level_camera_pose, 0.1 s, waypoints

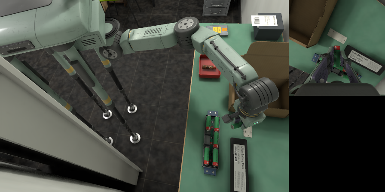R 251 717 257, 11 99 4, 28 0 -96, 17. Base. Camera 813, -14 86 49, 99 17 0
R563679314511599504528500404017 B500500500

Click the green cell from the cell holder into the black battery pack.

R556679312509599490471493404000
